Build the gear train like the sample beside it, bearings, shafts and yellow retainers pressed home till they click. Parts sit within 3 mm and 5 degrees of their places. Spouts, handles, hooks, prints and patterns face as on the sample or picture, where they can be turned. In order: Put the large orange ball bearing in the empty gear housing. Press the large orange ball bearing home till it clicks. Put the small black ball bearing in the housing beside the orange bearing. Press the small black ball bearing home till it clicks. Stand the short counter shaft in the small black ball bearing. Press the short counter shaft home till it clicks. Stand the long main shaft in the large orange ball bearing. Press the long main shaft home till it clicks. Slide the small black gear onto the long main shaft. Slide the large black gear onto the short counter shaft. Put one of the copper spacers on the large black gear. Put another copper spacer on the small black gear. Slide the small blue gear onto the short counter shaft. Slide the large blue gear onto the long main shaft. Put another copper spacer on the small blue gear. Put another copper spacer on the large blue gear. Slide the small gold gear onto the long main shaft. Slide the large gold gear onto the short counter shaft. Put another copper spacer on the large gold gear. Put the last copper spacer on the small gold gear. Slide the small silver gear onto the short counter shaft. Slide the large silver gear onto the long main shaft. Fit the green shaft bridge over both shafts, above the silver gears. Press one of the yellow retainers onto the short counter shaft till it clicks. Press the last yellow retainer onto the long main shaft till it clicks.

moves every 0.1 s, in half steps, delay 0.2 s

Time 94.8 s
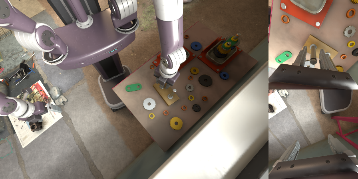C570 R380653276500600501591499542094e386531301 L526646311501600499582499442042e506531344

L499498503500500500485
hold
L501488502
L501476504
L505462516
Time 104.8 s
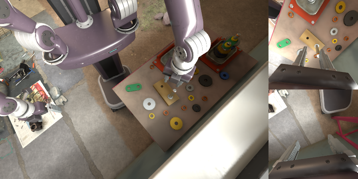C570 R380653276500600501591499542094e386531301 L534625303501600501590500457042e504525349

L503504491
hold
hold
hold
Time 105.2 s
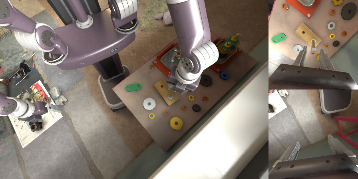C570 R380653276500600501591499542094e386531302 L536626297501600500590499457042e505528345

L499512503
L499528503
L501544502
L501552502
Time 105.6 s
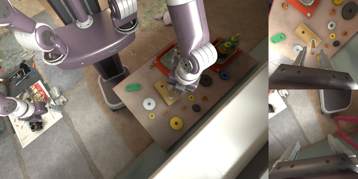C570 R380653276500600501591499542094e386531301 L536628297501600500590499457042e506528344

L499548503
L499538503
L501526504
L499514503
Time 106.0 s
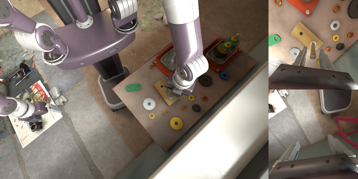C570 R380653276500600501591499542094e386531301 L536638297501600500590499457042e508533340

L499506503
hold
hold
hold
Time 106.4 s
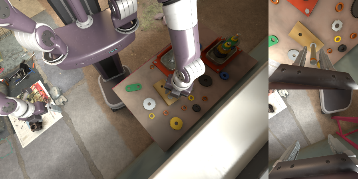C570 R380653276500600501591499542094e386531302 L536642297501600500590499457042e509535339

L500498500498500501460
L500498500498500501460
L499498503500500500460
L499498503
hold
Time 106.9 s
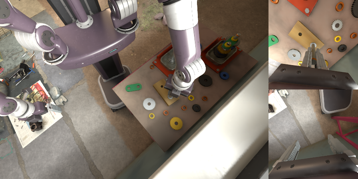C570 R380653276500600501591499542094e386531301 L536642297501600499590499457015e510535339

hold
L499492503
L499480503
L506468508
L517460522500498500500
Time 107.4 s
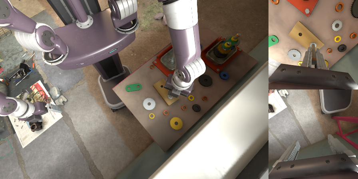C570 R380653276500600501591499542094e386531302 L536641297501600499590499457015e509535339

L533462543
L549476566500498500500
L555486579500496500500
L552490586502494499500
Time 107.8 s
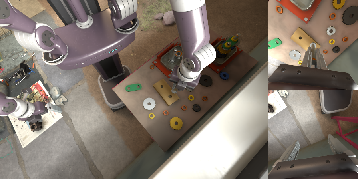C570 R380653276500600501591499542094e386531301 L541633304501600499591499458015e509531344

L547490589502496499500
L541490591502496499500
L530490596502496499500
L517490599502496499500
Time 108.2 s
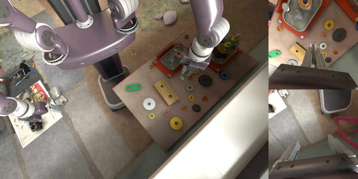C570 R380653276500600501591499542094e386531301 L552631322500600499592499461015e513527355

L504490600502496499500
L492492601503496501500
L487494593503496501500
L485500579503496501500
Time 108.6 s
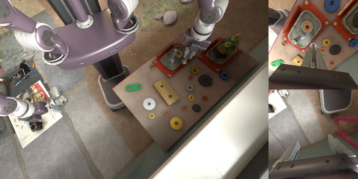C570 R380653277500600501591499542094e386531301 L556630344501600499593499464015e513523366

L488504558
L493508536502498499500
L497508517
L499504506
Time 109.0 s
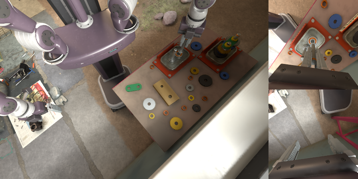C570 R380653277500600501591499542094e386531301 L553630359501600500594499467015e510521374

hold
hold
L498506501
L497516502
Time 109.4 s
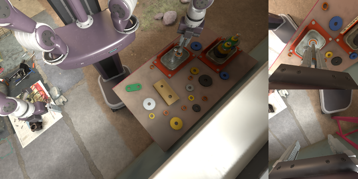C570 R380653277500600501591499542094e386531301 L553632360501600500594499467015e510521374

L498516501
L500512500498500501500
L498508501
L499508503
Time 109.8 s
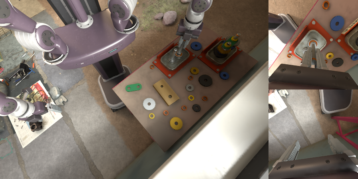C570 R380653277500600501591499542094e386531301 L553635360501600500594499467015e512522373

L499508503
L499506503
L498504501
hold
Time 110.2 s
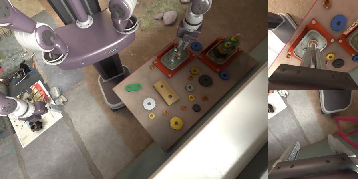C570 R380653277500600501591499542094e386531301 L553637360500600499594499467015e514523373

hold
L499496503
L499498503500500500510
L499498503502500499505
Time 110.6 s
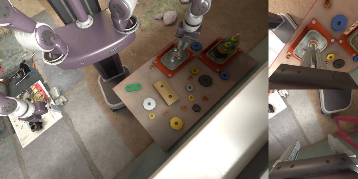C570 R380653277500600501591499542094e386531301 L553638360500600499594499467015e515524373

L499502503
L498516501500500500500
L500532500
L500536500
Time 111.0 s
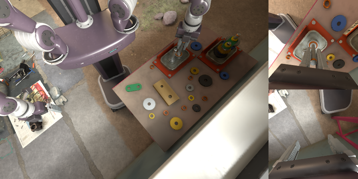C570 R380653277500600501591499542094e386531301 L553638360501600500594499467020e515524373

L500530500
L498522501
L497516502
L498514501
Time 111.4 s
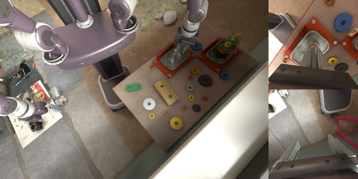C570 R380653277500600501591499542094e386531301 L553646360500600500594499467020e520528371

L498522501
L498528501
L498532504
hold
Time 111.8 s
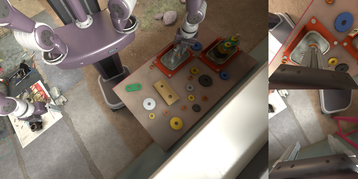C570 R380653277501600501591499542094e386531301 L553647360502600499594498467020e521529371

L497530502
L497522502
L497512502
L497500502
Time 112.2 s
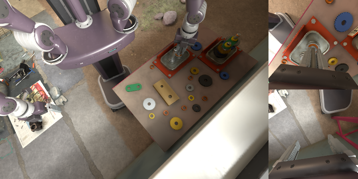C570 R379653277501600501591499542094e386531301 L553647360501600499594498467020e521529371

L497490502
L498488501
hold
hold
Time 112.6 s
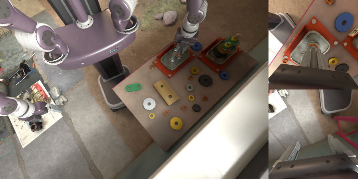C570 R380653276500600501591499542094e386531302 L553646360501600500594499467020e520528371

hold
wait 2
L498486501498500501533
L500472500
L501448494494496502500
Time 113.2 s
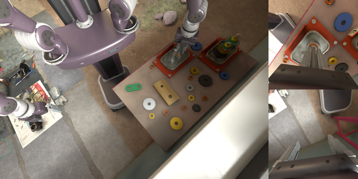C570 R380653277500600501591499542094e386531301 L553645360501600500594499467020e520528371

L503428483489490502500
L506422465488488503500
L510428446486488504500
L514452424484488505500
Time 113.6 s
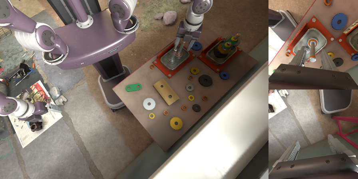C570 R380653277500600501591499542094e386531301 L553635358500600495596499470053e513523374

L518480407484488505500
L520508403483488504500
L518524404483488504500
L518532407482488502500
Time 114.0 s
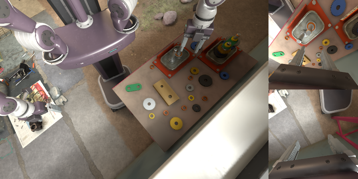C570 R380653277500600501591499542094e386531301 L556624342497599485598499479053e511521371

L518536407482488502500
L517538410484486501500
L517540410483486499500
L517540410483486499500
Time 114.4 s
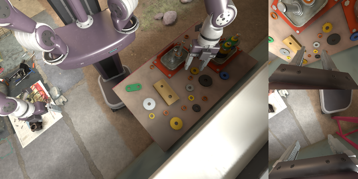C570 R380653276500600501591499542094e386531301 L560631321497596473599500488053e519528362

L517538410483488499500
L518538411483488499500
L518538414483486499500
L516532422484488498500
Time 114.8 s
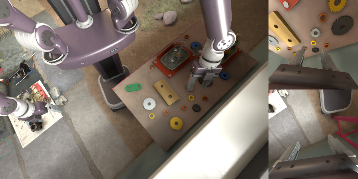C570 R380653276500600501591499542094e386531301 L564639301499593462600500498053e525537352

L513526436487492499500
L507518457490494499500
L505510475
L501504490496498498500
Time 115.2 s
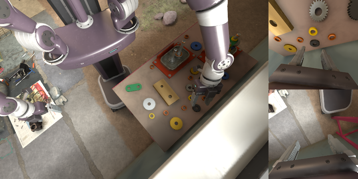C570 R380653276500600501591499542094e386531302 L567647284502588453600500506053e528547343

hold
hold
hold
L501510502500494500500
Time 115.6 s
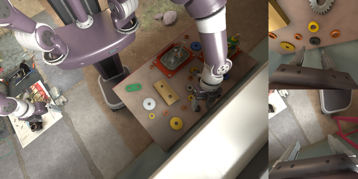C570 R380653277500600501591499542094e386531302 L568648280504587451600500508053e529550342

L503524501500490500500
L502532499500490500500
L500532500500494500500
L501522502
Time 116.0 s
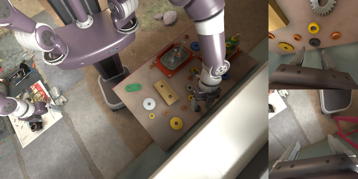C570 R380653276500600501591499542094e386531301 L568651280506587451599500511053e529551341

L499512503
L499504503
hold
hold
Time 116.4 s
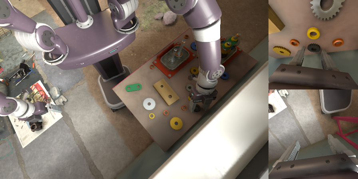C570 R380653276500600501591499542094e386531302 L568657280507587451599500514053e530555340

hold
hold
L498498501500500500460
L498498501500500500460
L498498501500500500465
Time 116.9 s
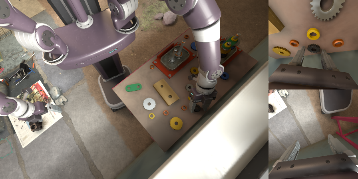C570 R380653276500600501591499542094e386531301 L568657280507587451599500514050e530555340

hold
L499492506
L498484511
L494472528500502500500
L489460553500504500500
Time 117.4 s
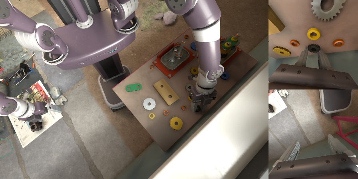C570 R380653276500600501591499542094e386531302 L568656280507587451599500514035e530555340

L484452573500508500500
L481450584501510502500
L479450588501512502500
L480452590501512502500
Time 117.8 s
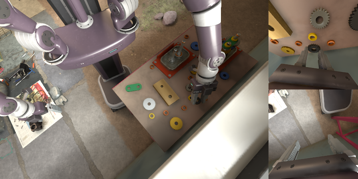C570 R380653276500600501591499542094e386531302 L566649290506587451599499511035e527547348

L479454591501510502500
L479452591501510502500
L479452591503512501500
L480452590503512501500
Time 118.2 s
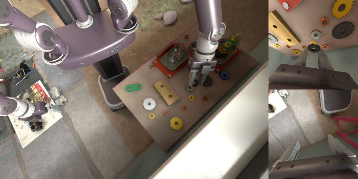C570 R380653276500600501591499542094e386531301 L562638310502587450600500503035e522536361

L481454591501512502500
L481454591500512500500
L480456593500510500500
L480460593501510502500
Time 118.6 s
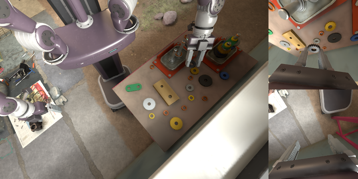C570 R380653276500600501591499542094e386531301 L558628330498587451600500495035e514527373

L481470587503512501500
L483482576503510501500
L487496557501506502500
L492510532501504502500
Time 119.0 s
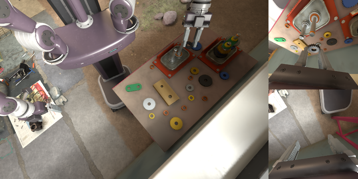C570 R380653277500600501591499542094e386531301 L554619350495587451599499488035e507523382

L497512514
L501506504
hold
hold
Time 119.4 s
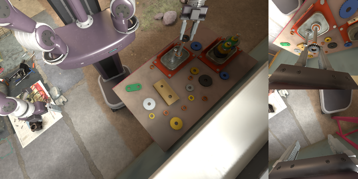C570 R380653277500600501591499542094e386531301 L552620358492587452599500484035e507523385

hold
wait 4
L499506498500502500500
L499514498
L500514500
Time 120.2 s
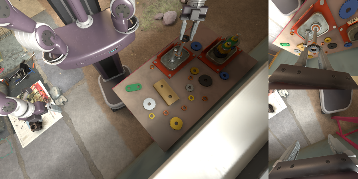C570 R380653277500600501591499542094e386531301 L552621358492587452599500484035e507523385

L499510503
L498506501
L498504501
hold
